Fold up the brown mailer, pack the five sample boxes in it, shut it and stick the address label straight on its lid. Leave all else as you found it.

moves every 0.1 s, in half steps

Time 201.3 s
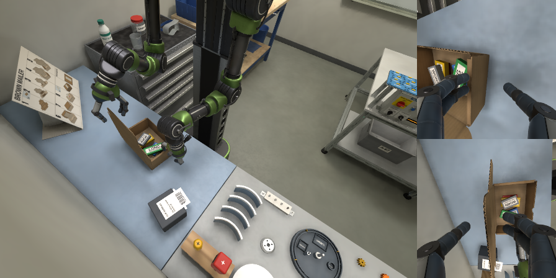C556 R415651379491599490569513571052t500465645i512534647m488534646e443648467 L469700365470591529565542436057t500538645i512463646m488463647e532651423

Rt500505500i500495500m500495500
Rt500504500i500495500m500495500
Rt500504500i500495500m500495500
Rt500504500i500495500m500495500
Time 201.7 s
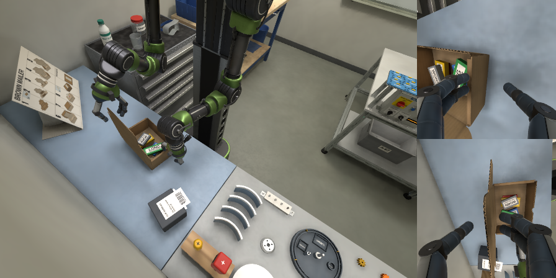C556 R415651379491599490569513571042t500469645i512529647m488529646e443648467 L469700365470591529565542436057t500538645i512463646m488463647e532651423

Rt500504500i500495500m500495500
Rt500504500i500495500m500495500
Rt500504500i500495500m500495500
Rt500504500i500495500m500495500
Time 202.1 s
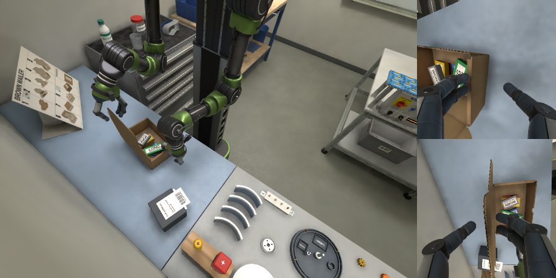C556 R415651379491599490569513571032t500474645i512523647m488523646e443648467 L469700365470591529565542436057t500538645i512463646m488463647e532651424

Rt500504500i500495500m500495500
Rt500504500i500495500m500495500
Rt500504500i500495500m500495500
Rt500504500i500495500m500495500
